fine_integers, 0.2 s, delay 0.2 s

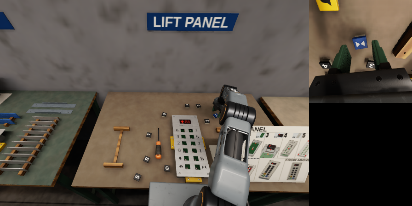R 635 -235 52, 1 -1 -100, -93 -37 0, 46. Base. Camera 21 170 758, 70 3 -72, 4 -100 0
63498,-23485,5206,25993,-17594,194,4557,0,0,0

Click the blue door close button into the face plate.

63655,-23392,2675,25988,-17603,218,4557,18,0,-2
